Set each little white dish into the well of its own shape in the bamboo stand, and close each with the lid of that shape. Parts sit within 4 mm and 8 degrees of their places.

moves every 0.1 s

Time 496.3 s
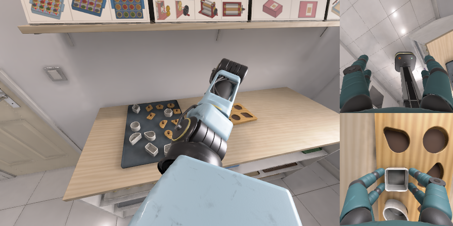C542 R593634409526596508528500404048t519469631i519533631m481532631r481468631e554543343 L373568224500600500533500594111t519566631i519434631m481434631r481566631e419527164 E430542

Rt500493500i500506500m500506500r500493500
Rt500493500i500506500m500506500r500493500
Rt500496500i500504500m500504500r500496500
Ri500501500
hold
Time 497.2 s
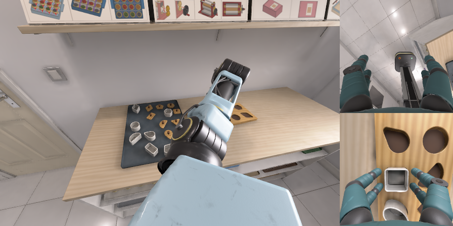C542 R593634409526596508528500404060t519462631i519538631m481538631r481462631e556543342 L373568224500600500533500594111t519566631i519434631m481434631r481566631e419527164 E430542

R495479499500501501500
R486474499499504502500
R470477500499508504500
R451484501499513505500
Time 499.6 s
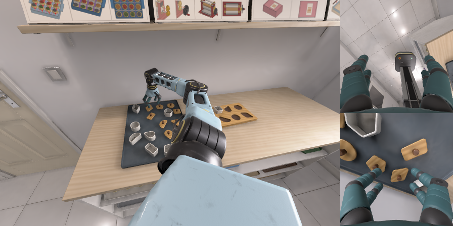C542 R469625413489599512423499436060t519462631i519538631m481538631r481462631e529570351 L373568223500600500533500594111t519566631i519434631m481434631r481566631e420527164 E430542

R425502499508519504500
R430503499507517504500
R443503499507514503500
R458503499505510502500
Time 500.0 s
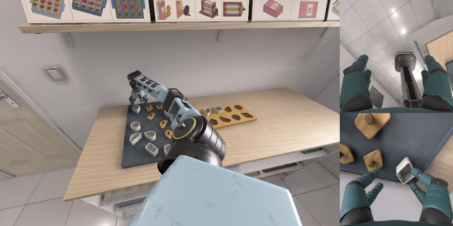C542 R446627414489597521411500454060t519462631i519538631m481538631r481462631e508577349 L373568223500600500533500594111t519566631i519434631m481434631r481566631e420526164 E430542

R475502499504506501500
R488501498
R495500498
hold
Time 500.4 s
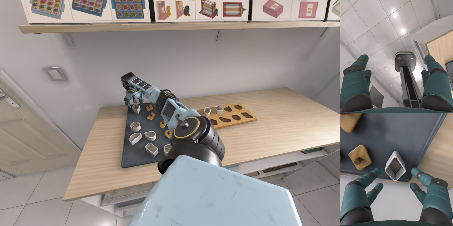C542 R439628414489596525409500459060t519462631i519538631m481538631r481462631e501577347 L373568224500600500533500594111t519566631i519434631m481434631r481566631e420526164 E430542

hold
hold
R503505499501501501500t500505500i500495500m500495500r500505500
R504512499500502501500
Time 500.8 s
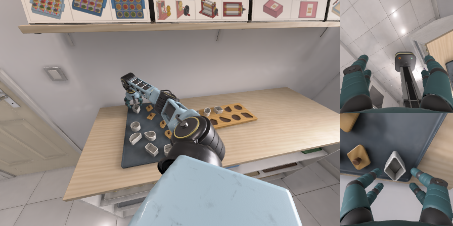C542 R439629414489596525409500459056t519464631i519536631m481536631r481464631e501577347 L373568224500600500533500594111t519566631i519434631m481434631r481566631e420527164 E430542

R504519499500502500500i500495500m500495500r500505500
R503522498t500503500i500495500m500494500r500506500
R502519498t500501500i500499500m500499500r500501500
R501513498
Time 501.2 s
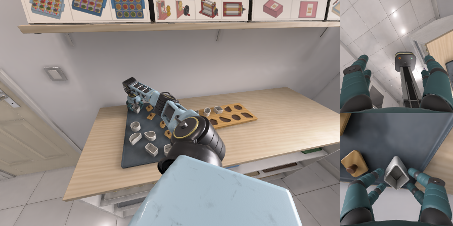C542 R440636414489596525408500460048t519468631i519532631m481532631r481468631e501579346 L373568224500600500533500594111t519566631i519434631m481434631r481566631e420527164 E430542

Rm500501500r500499500
hold
hold
R501499498
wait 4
R501498498
hold
hold
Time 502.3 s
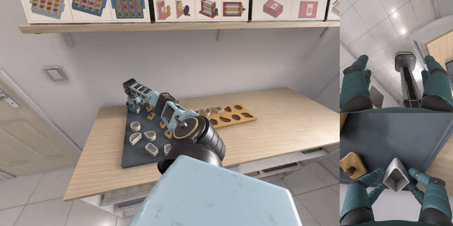C542 R440637414489596525408500460049t519468631i519533631m481532631r481467631e501580346 L373568224500600500533500594111t519566631i519434631m481434631r481566631e420527164 E430542

hold
Rt500512500i500488500m500488500r500512500
hold
Rt500508500i500491500m500492500r500508500
Rt500502499i500494498m500494498r500506498
R501499498t500507498i500487496m500486496r500513496
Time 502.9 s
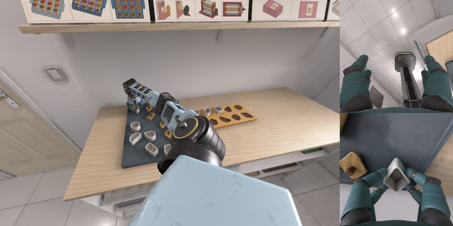C542 R440637414489596525408500460034t519475631i519525632m481526632r481475632e501580346 L373568224500600500533500594111t519566631i519434631m481434631r481566631e420527164 E430542

Rt500512496i500480493m500480493r500520493
R501494498i500482494
R501485498r500519494
R502474498
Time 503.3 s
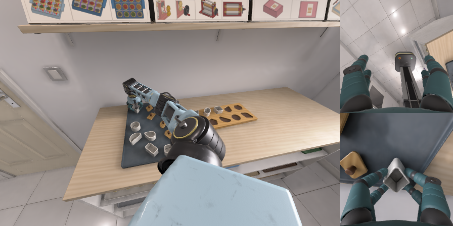C542 R440635414489596525408500460031t519476631i519524631m481524631r481476631e501579346 L373568224500600500533500594111t519566631i519434631m481434631r481566631e420526164 E430542

R505466497
R516465495500499501500
R534470492500497501500
R552479489500494500500
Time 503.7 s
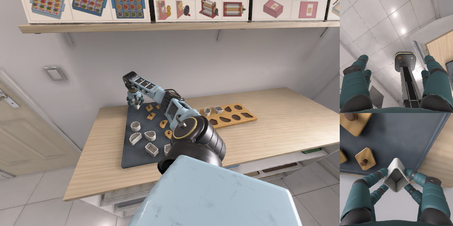C542 R445625413488596526409500459031t519476631i519524631m481524631r481476631e510577349 L373568224500600500533500594111t519566631i519434631m481434631r481566631e420526164 E430542

R565487487500493500500
R569492485500491500500
R566495481499491499500e560398498
R564496479498491499500e537388488
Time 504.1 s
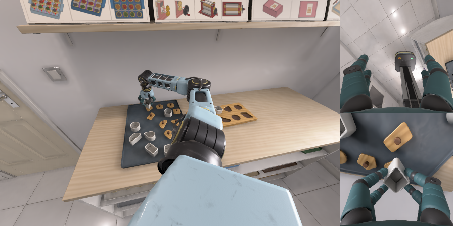C542 R465622409486595526413500451031t519476631i519524631m481524631r481476631e536558351 L373568223500600500533500594111t519566631i519434631m481434631r481566631e419527164 E430542

R569497480498493499500e526407479
R575497484498494500500
R578498486498494500500
R578499486499493500500
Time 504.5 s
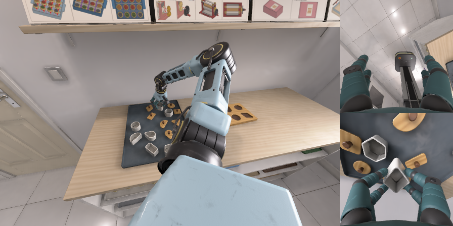C542 R489622404484596524418500443031t519476631i519524631m481524631r481476631e546531344 L373568224500600500533500594111t519566631i519434631m481434631r481566631e420527164 E430542

R576499485499493500500
R574499484499492499500
R573499484499492499500
R572499484500492499500e537499470
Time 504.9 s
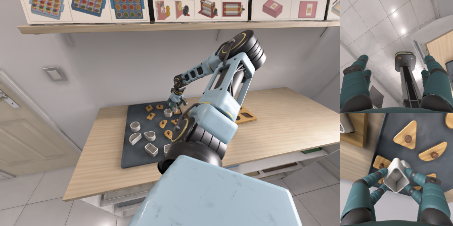C542 R513622399482596522423500436031t519476631i519524631m481524631r481476631e556524334 L373568224500600500533500594111t519566631i519434631m481434631r481566631e419527164 E430542

R573499484500493499500
R573500484500493500500
R573500483499492500500
R572500484499492500500
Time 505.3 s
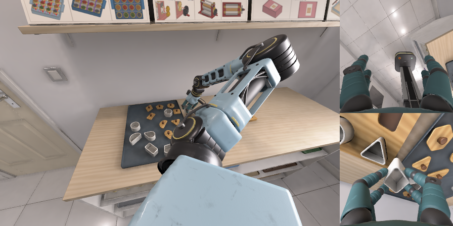C542 R537622394480596520429500429031t519476631i519524631m481524631r481476631e569526323 L373568224500600500533500594111t519566631i519434631m481434631r481566631e419527164 E430542

R571500483500492499500e528516469
R571500484500492499500
R571500483500492499500
R572499484500492499500
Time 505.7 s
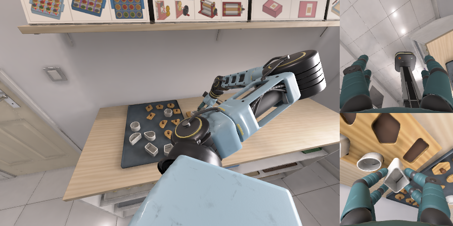C542 R561622389478596518437500423031t519476631i519524631m481524631r481476631e578532313 L373568224500600500533500594111t519566631i519434631m481434631r481566631e419527165 E430542

R572499484500492499500e509509488
R569499484500493499500e505506494
R565499485500493499500e503507500
R555499487500494499500e501506504
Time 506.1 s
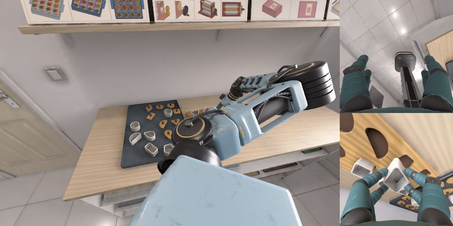C542 R584622385477596516444500417031t519476631i519524631m481524631r481476631e581535309 L373568224500600500533500594111t519566631i519434631m481434631r481566631e419527165 E430542

R541499490e498502507
R526499494500498499500e497500508
R513499497e497499506
hold
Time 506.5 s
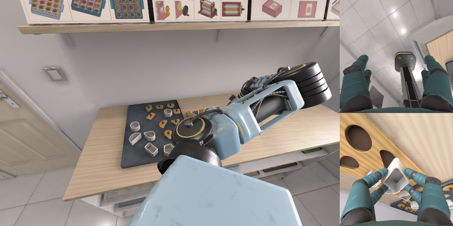C542 R595622382476596515447500415031t519476631i519524631m481524631r481476631e580536311 L373568224500600500533500594111t519566631i519434631m481434631r481566631e419527165 E430542

hold
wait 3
R500499499
hold
hold
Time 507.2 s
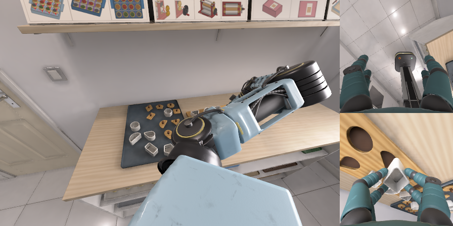C542 R596622382477596515447500415031t519476631i519524631m481524631r481476631e580536311 L373568224500600500533500594111t519566631i519434631m481434631r481566631e419527165 E430542

R500499499 B498499500
B490494501
B479486503
B467478504
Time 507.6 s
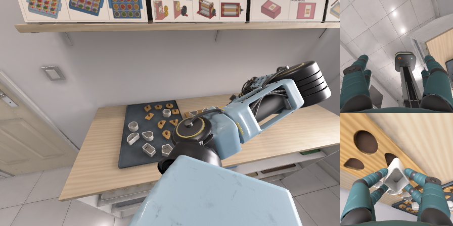C542 R597621383477596515447501415031t519476631i519524631m481524631r481476631e581536311 L374568224501600500533500594111t519566631i519434631m481434631r481566631e420527165 E430542

R506503501 B458473504
R505503501500499501500 B452469505
B449467505
B450467505
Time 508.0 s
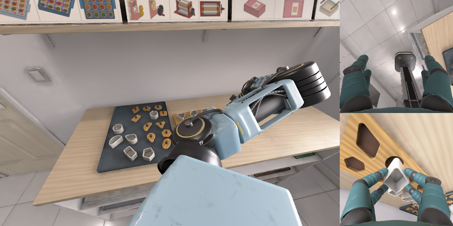C542 R595622382476596514448500415031t519476631i519524631m481524631r481476631e576536310 L373567224500600500533500594111t519566631i519434631m481434631r481566631e415527164 E430542

B453469505
B459473505
B468479504
B479486502
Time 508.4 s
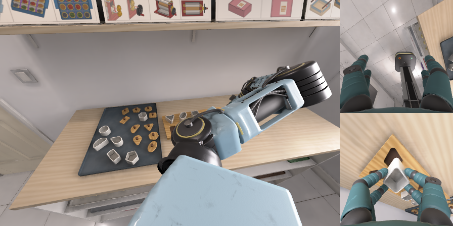C542 R595622382476596514448500415031t519476631i519524631m481524631r481476631e577536310 L372567223500600500533500594111t519566631i519434631m481434631r481566631e416527164 E430542

B491494501
R495497499
hold
hold
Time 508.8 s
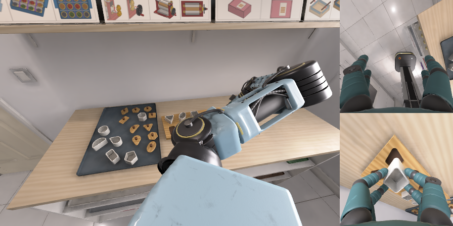C542 R596621382477596515448500415031t519476631i519524631m481524631r481476631e581535311 L373568223500600500533500594111t519566631i519434631m481434631r481566631e420527165 E430542

hold
hold
hold
hold
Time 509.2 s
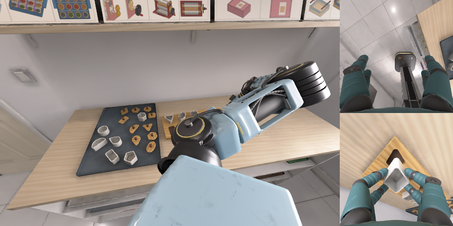C542 R595622382476596514448500415031t519476631i519524631m481524631r481476631e579536311 L373567224500600500533500594111t519566631i519434631m481434631r481566631e419527164 E430542

hold
hold
hold
hold
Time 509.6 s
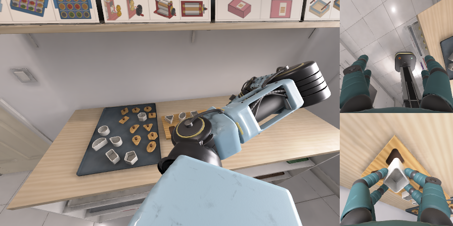C542 R595622383477596514448500415031t519476631i519524631m481524631r481476631e580536312 L373568224500600500533500594111t519566631i519434631m481434631r481566631e419527165 E430542

R502505499
R502511499499499499500
R502519500
R502524500
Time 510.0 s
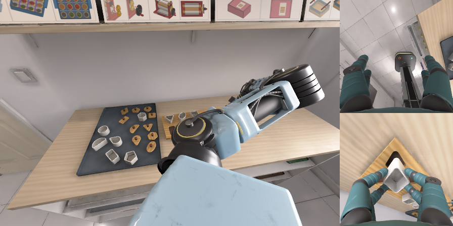C542 R596626383477596513448500414031t519476631i519524631m481524631r481476631e580538313 L373568224500600500533500594111t519566631i519434631m481434631r481566631e419527165 E430542

R502522500500499499500
R501516499t499510497i501482494m501482494r501518494
R501511498i501482494m501482494r501518494
R501510498i501482494m501482494r501518494
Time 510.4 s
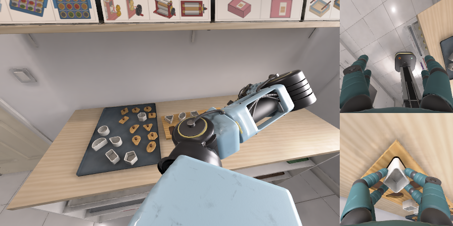C542 R596632383477597513449500414031t519476631i519524631m481524631r481476631e580542314 L373568224500600500533500594111t519566631i519434631m481434631r481566631e419527164 E430542

R500509499i501483494m501482494r501518494
R500508499i501483494m501482494r501518494
Ri501483494m501482494r501518494
Ri501483494m501482494r501518494
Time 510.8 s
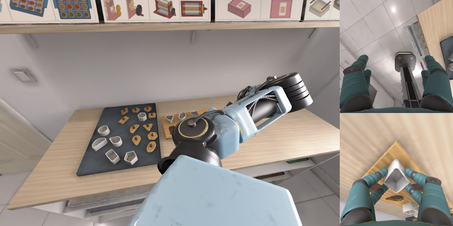C542 R596635383478597513449500414031t519476630i519524631m481524631r481476631e580544315 L373568224500600500533500594111t519566631i519434631m481434631r481566631e419527165 E430542

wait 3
Rt500505499i501491498m501491498r501509498
Rt500499500i500499500m500499500r500499500
Rt500498500i500502500m500502500r500498500
Rt500496500i500504500m500504500r500496500
Rt500492500i500509500m500509500r500492500
Rt500491500i500510500m500509500r500491500
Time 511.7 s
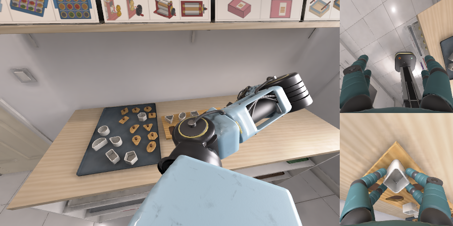C542 R596635383478597513449500414041t519471631i519528631m481529631r481471631e580544315 L373568224500600500533500594111t519566631i519434631m481434631r481566631e419527165 E430542

Rt500494500i500506500m500506500r500494500
R500499499t500498500r500498500
R500494499
R500486499
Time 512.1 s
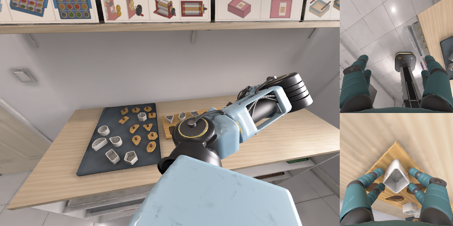C542 R596635383478597513449500414052t519466631i519534631m481534631r481466631e580544315 L373568224500600500533500594111t519566631i519434631m481434631r481566631e419527165 E430542

R498477499
R494470499500499500500
R480471500499497500500
R462477502499494499500
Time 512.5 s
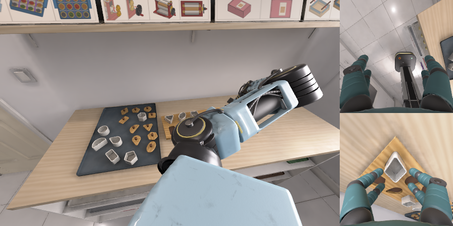C542 R594626383478597513450500413052t519466631i519534631m481534631r481466631e579537314 L373568224500600500533500594111t519566631i519434631m481434631r481566631e419527165 E430542

R444485503499492498500
R434492502499490498500
R429497499499490498500e484476508
R427499496498489498500e483479510
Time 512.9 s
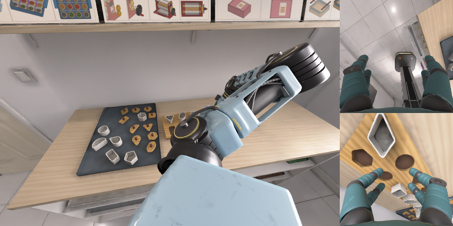C542 R574623384480598509459501409052t519466631i519534631m481534631r481466631e574527315 L373568224500600500533500594111t519566631i519434631m481434631r481566631e419527165 E430542

R427499493499489498500
R428499490499488498500
R428500487499488498500
R428500485499488498500
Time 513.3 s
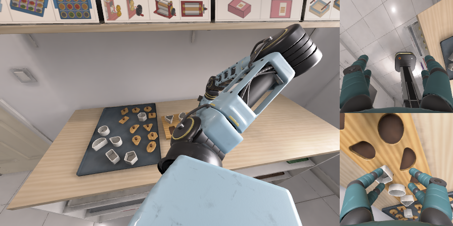C542 R549623381483598506472501404052t519466631i519534631m481534631r481466631e567520319 L373568224500600500533500594111t519566631i519434631m481434631r481566631e419527165 E430542

R429500482499488498500
R431500478499488498500
R432500474499488498500e473488515
R433500471499488497500e471489515
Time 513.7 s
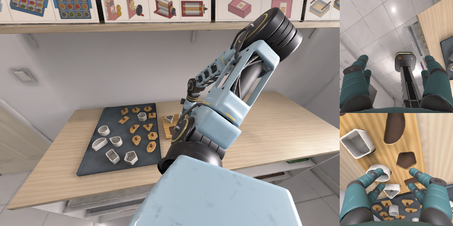C542 R526623374486599502485500401052t519466631i519534631m481534631r481466631e557514325 L373568224500600500533500594111t519566631i519434631m481434631r481566631e420527164 E430542

R434499469499488497500
R435499466499488497500
R437499463500488498500
R439500460500488498500
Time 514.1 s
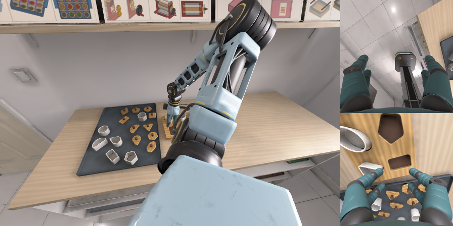C542 R504623364491600500499500400052t519466631i519534631m481534631r481466631e545510329 L373568224500600500533500594111t519566631i519434631m481434631r481566631e420527164 E430542

R440500456500488498500e470500514
R442500454499489498500e479510518
R444500453500489498500e478513519
R447500452500489498500
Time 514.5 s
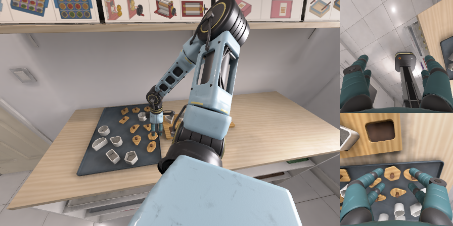C542 R484623349495600499513500401052t519466631i519534631m481534631r481466631e536511334 L373568224500600500533500594111t519566631i519434631m481434631r481566631e420526164 E430542

R448501450501489498500
R450503447500489498500
R453507447500490498500e453518517
R458510449500490499500e452521514
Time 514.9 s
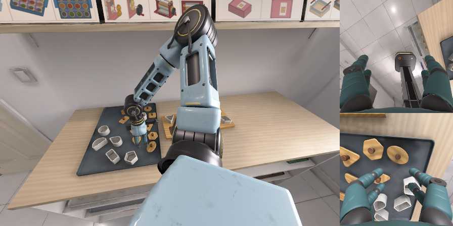C542 R467624332499600500526500403052t519466631i519534631m481534631r481466631e520514339 L373568224500600500533500594111t519566631i519434631m481434631r481566631e420526164 E430542

R467511457500492500500e459523513
R477510469e470519509
R487508481499497501500
R494504491
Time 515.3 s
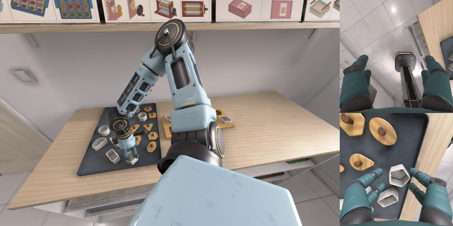C542 R458628319501600501533500406052t519466631i519534631m481534631r481466631e508520342 L373568224500600500533500594111t519566631i519434631m481434631r481566631e420526164 E430542

hold
hold
hold
hold
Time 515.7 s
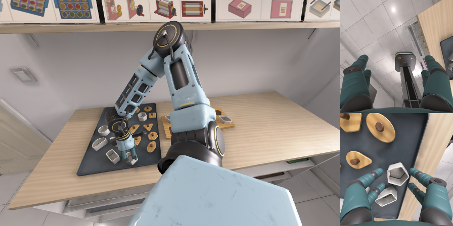C542 R457629319500600500533500406052t519466631i519534631m481534631r481466631e508521343 L373568224500600500533500594111t519566631i519434631m481434631r481566631e420526164 E430542

hold
R501500500
R501500501
hold
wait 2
